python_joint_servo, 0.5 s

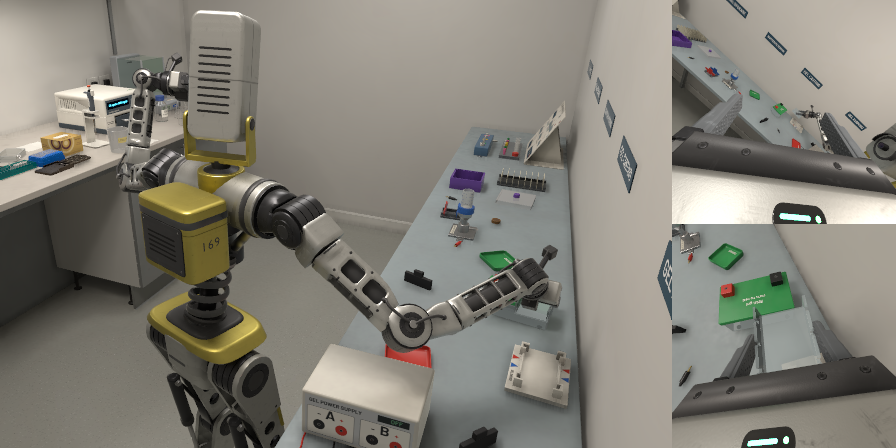R joints 7 54 23 75 -107 63 -39, 493 -591 149, 76 7 -64, 14 -99 5, 76. L joints 29 62 40 100 -55 89 4, 351 382 526, 58 -81 -7, -72 -54 43, 110. Torso joints 469. Base. Camera -698 -899 833, 72 56 -41, 63 -78 3
right.servo_j([0.125, 0.946, 0.407, 1.315, -1.868, 1.101, -0.678])
right.gripper.move(0.076)
left.servo_j([0.512, 1.088, 0.695, 1.739, -0.967, 1.553, 0.073])
left.gripper.move(0.110)
torso.move(0.469)
base.move(0.000, 0.000, 0.000)

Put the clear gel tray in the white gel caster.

right.servo_j([-0.076, 0.927, 0.647, 1.109, -1.648, 1.183, -1.144])
right.gripper.move(0.069)
